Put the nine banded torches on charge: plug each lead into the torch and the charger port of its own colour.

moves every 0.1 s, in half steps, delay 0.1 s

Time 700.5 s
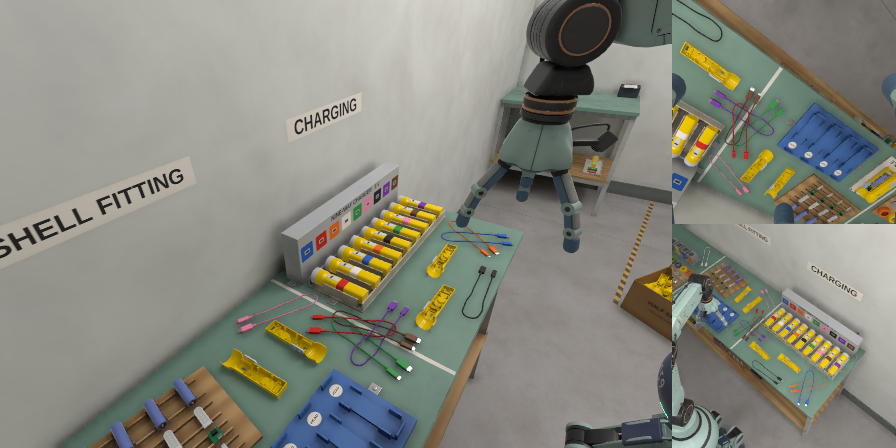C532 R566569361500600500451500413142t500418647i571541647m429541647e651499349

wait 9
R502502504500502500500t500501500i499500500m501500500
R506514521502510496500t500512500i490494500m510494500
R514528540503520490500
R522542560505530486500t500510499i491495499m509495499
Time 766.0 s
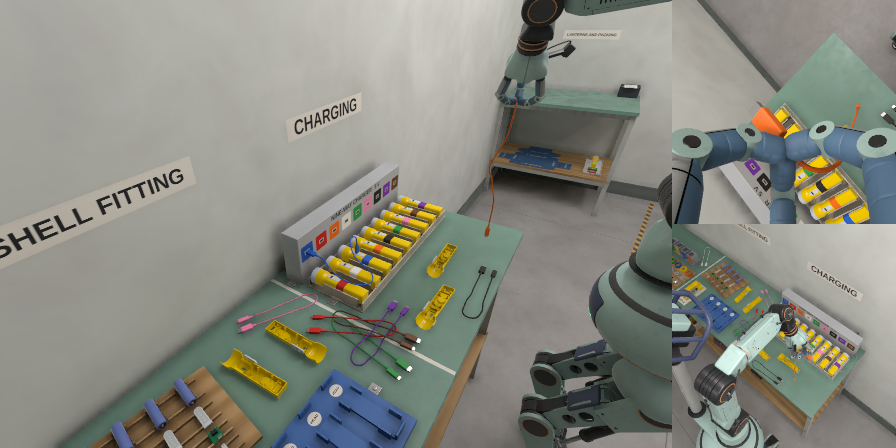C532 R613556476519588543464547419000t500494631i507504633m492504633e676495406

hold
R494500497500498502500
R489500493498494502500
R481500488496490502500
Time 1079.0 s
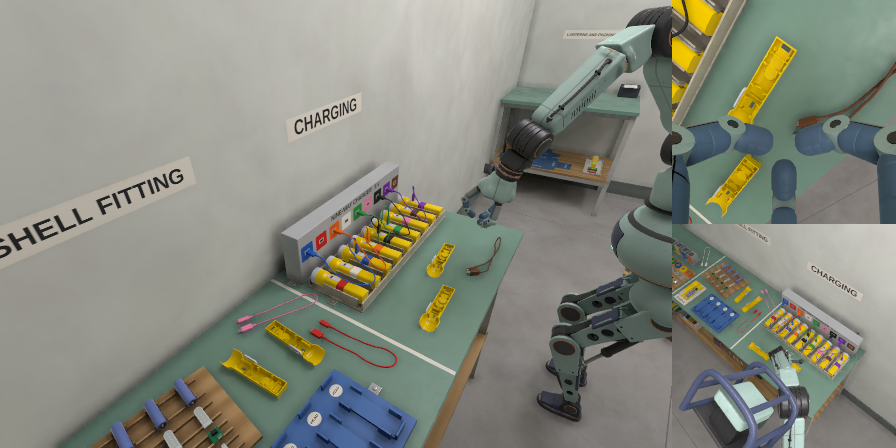C532 R594630455470594515584533458019t500483633i515509632m485509633e678519467

R513538467508468523500
R513548469504474516500
R513554473503480512500
R512552481501482510500
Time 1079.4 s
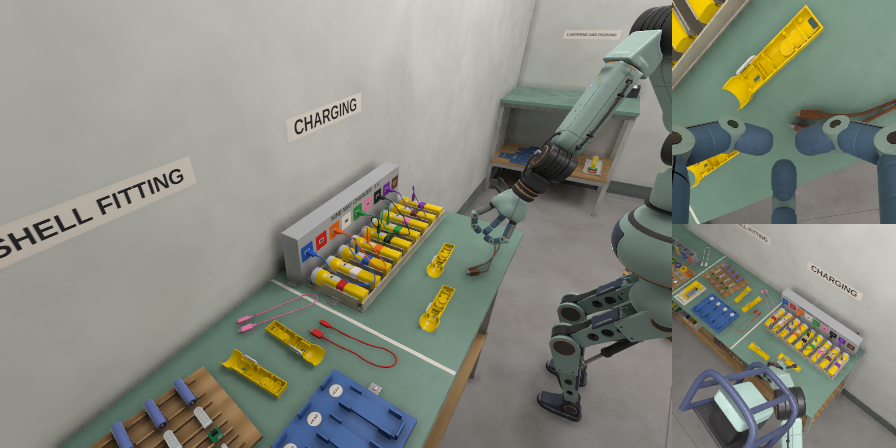C532 R596639448453588511585548480019t500483633i515509632m485509633e678518464

R509546487501484508500
R507540491501486506500
R505538490501488506500
R505534492499490506500
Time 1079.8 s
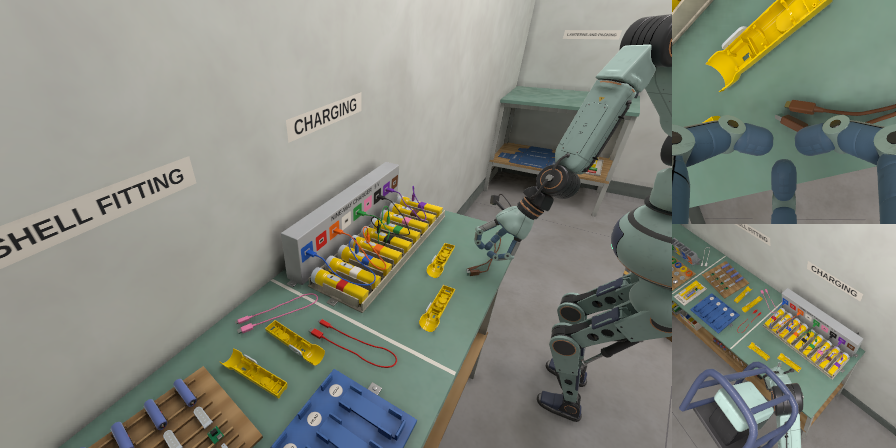C532 R598649445447585506584553491019t500483633i515509632m485509633e674522461

R505528492499492506500
R503522494500494504500
R501518494500496502500
hold
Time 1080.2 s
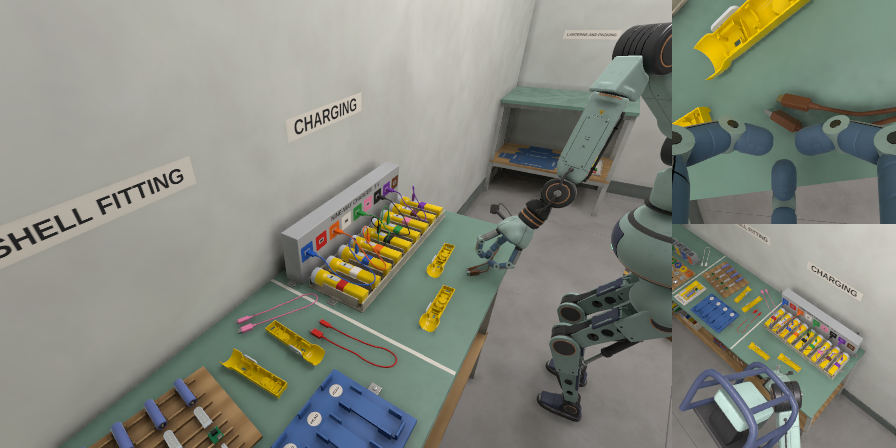C532 R599655443444583503583556495019t500483633i515509632m485509633e671526460

hold
hold
hold
R500500500m504498501
hold
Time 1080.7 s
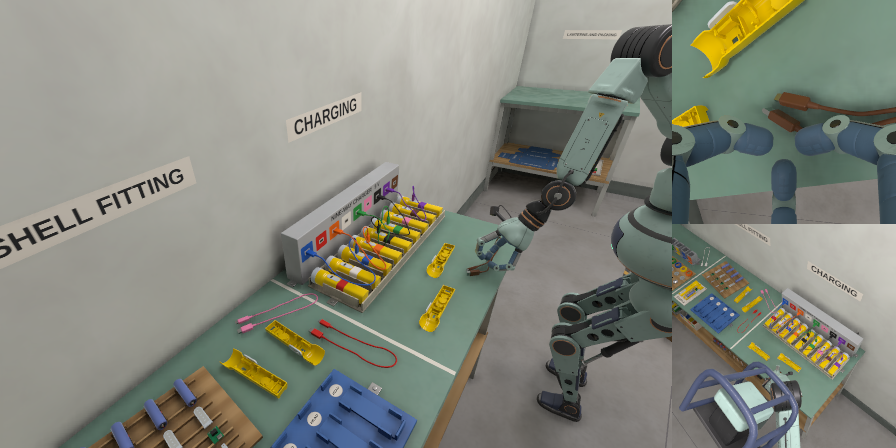C532 R599656443444583503583556496019t500483633i515509632m485509633e670527460

Rm504498501
Rm504497501
Rm504497501
Rm504498501
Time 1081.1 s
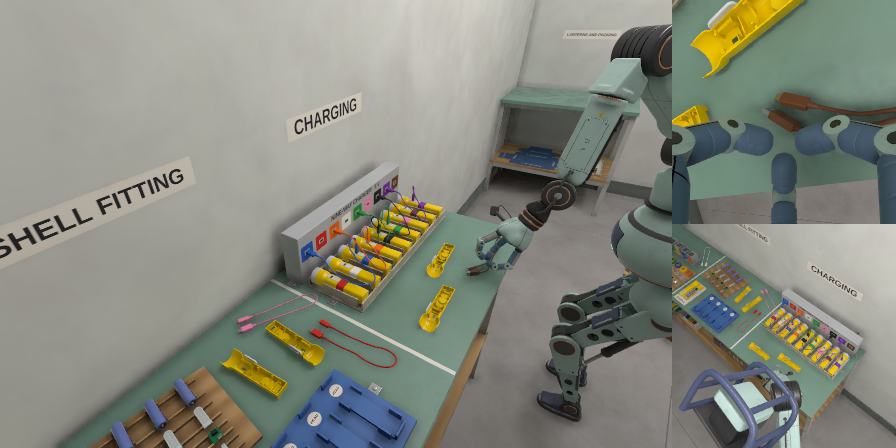C532 R599656443444583503583556496014t500483633i515509632m490505635e670527460

Rm502499502
Rm500500502
Rm499501503
Rm498501503
Rm498501503
Rm498501503
R502500502m498501503
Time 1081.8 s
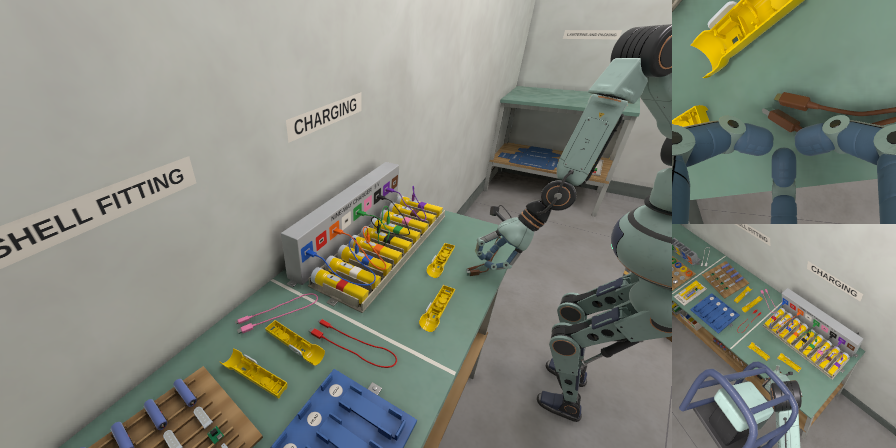C532 R599656443444583503583556496015t500483633i515509632m490506640e670527460

R501504508500502496500m498501503
R502506516501504494500m497502503
R504508522499508490500m497502503
R505510527497510486500m497502503
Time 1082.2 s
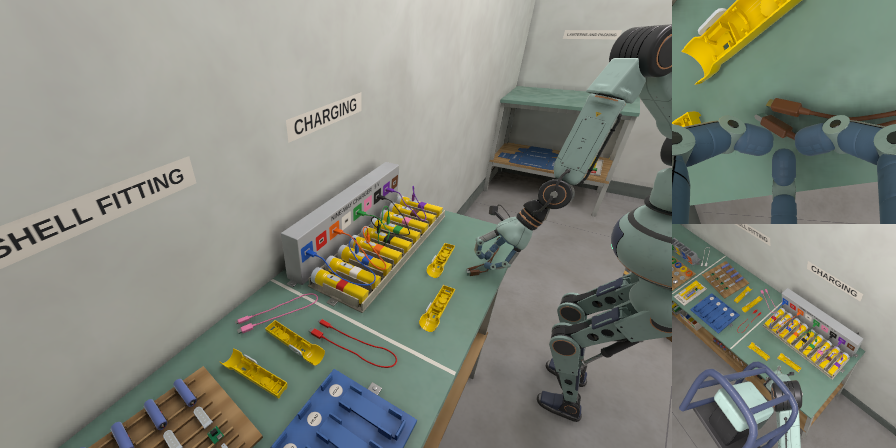C532 R600657445447585504584553494017t500483633i515509632m487508644e670527461

R504514526499510488500m497502502
R504520522499508490500
R500524516
R497526512
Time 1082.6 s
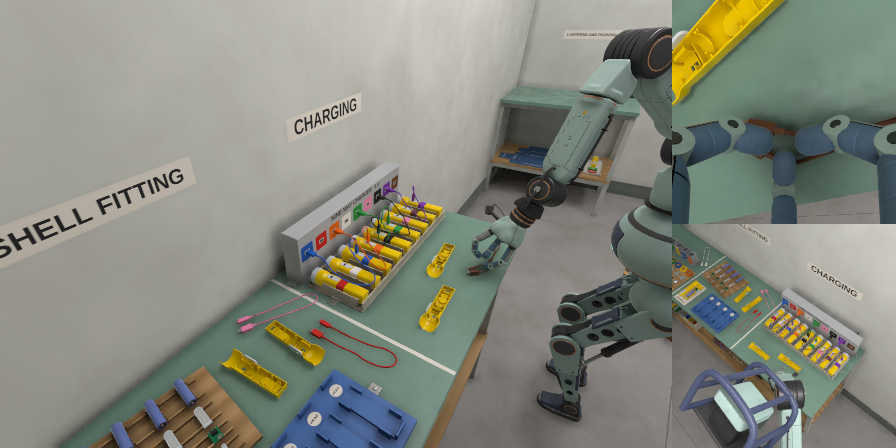C532 R601661450455589506588546487020t500483633i515509632m484510646e668528463

R493518515
R486506523
R481502528m499502502
R479502530m500503502
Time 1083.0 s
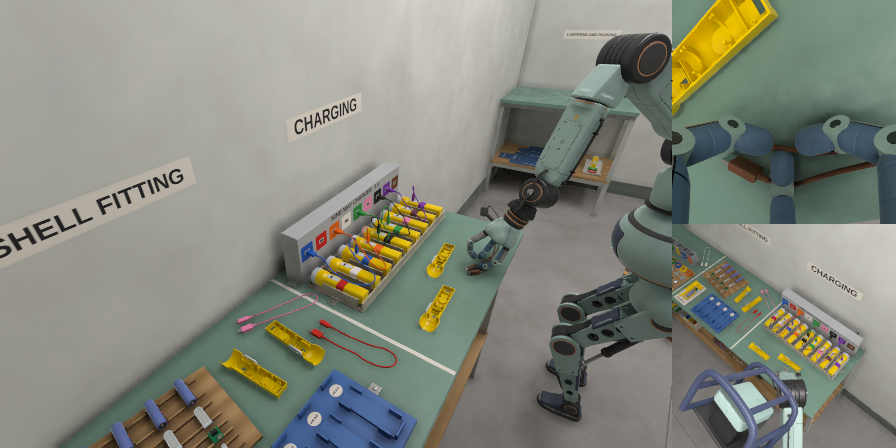C532 R599663454455589506588545487019t500483633i515509632m484508645e666531465

R481502530m501504502
R481502530m501506502
R481500528m500508502
R484498525m498508502
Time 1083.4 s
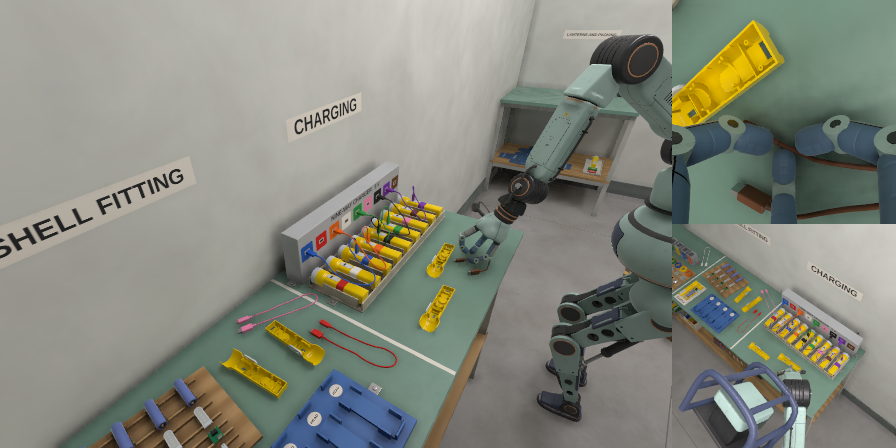C532 R594663461455589506588546487018t500483633i515509632m485509646e665532469

R491492511m496508502
R498486502m495505502
R502488498m495500501
Rm499495499
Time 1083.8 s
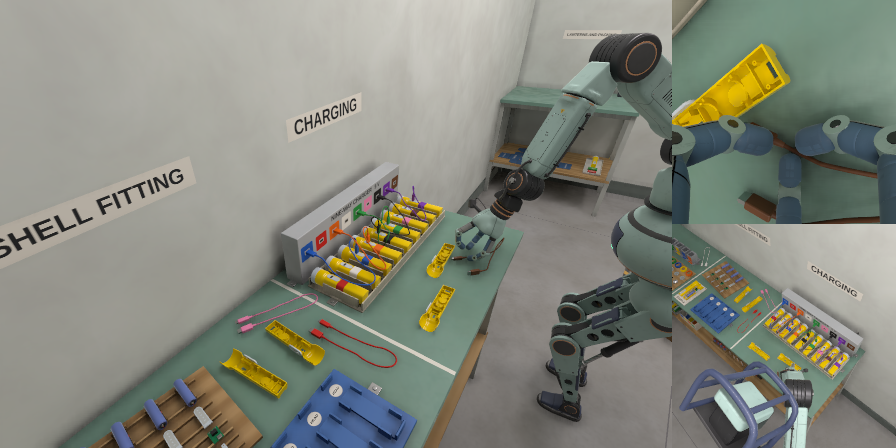C532 R593661463455589506588545487023t500483633i515509632m482516648e665531471

Rm502495498
Rm503496498
Rm502498499
Rm496502500
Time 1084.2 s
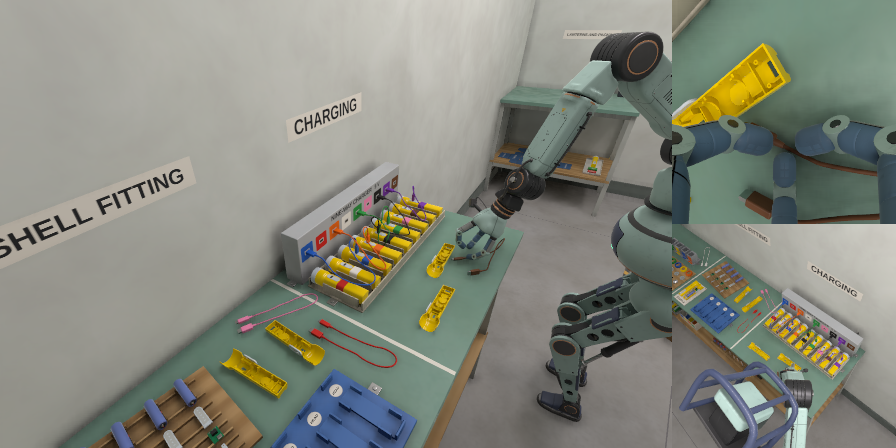C532 R593661463455589506588546487020t500483633i515509632m483510646e666531470

R501500492t500503498i496498498m486508499
R506498480500498502500t500501500i500500501m486508492
R509498469502496504500t500499500m494503486
R512498463501494506500i501501501m500500489
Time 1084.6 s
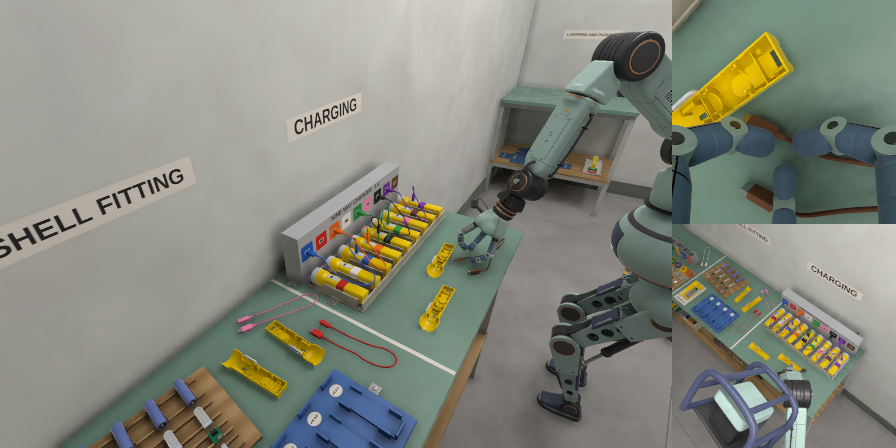C532 R594660460454589506588547488027t500484632i514508632m472516642e666530469

R514500463501494508500m506497494
R514498463499494508500m508495498
R514498463499494508500m511493499
R514498463501494506500t500503498i496497497m504498497
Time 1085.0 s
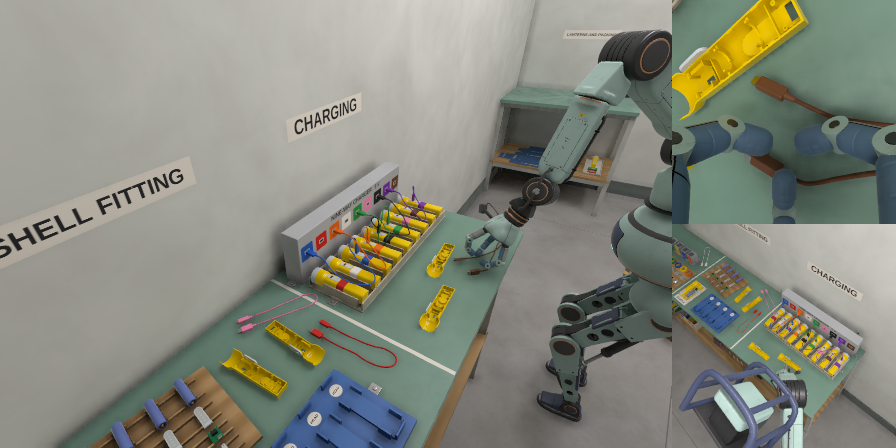C532 R597660451448585504585552493022t500483632i514508633m480511633e667529464

R511500467501494506500t500500501i501500500m499501500
R509500471499494506500t500499500i499499499m502499499
R508500477t500503498i495497497m508495497
R506498482500498502500t500500501i501501501m500500501
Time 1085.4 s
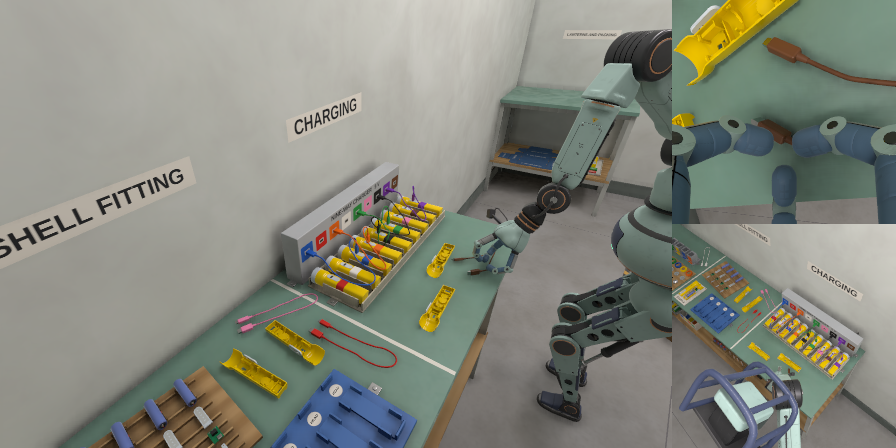C532 R599660444445583502583556496017t500484631i512507631m484510631e668529460

R503500490t500500501i501501500m500500501
Rt500498501i504502502m500500502
R500500500t500499500
hold
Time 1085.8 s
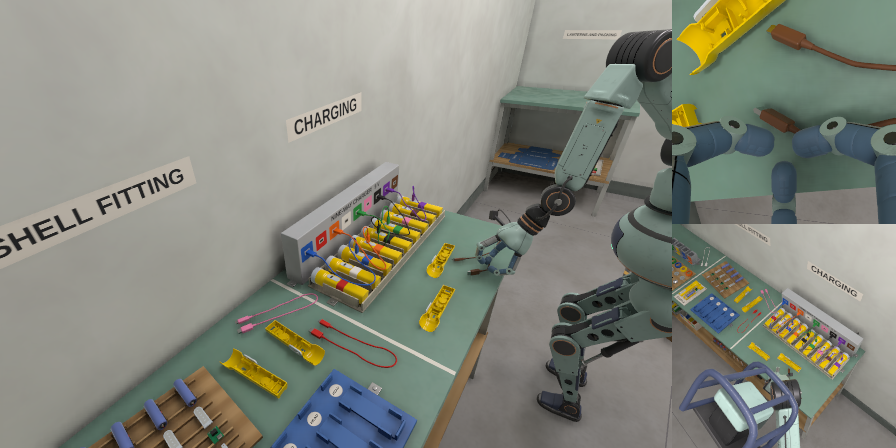C532 R600660443444583502583556497018t500483632i514508632m484509632e668529460

Rt500498500i502502500m499501500
R498504500500500496500i502502500
R492510499501496492500
R488516501501494490500m499500500
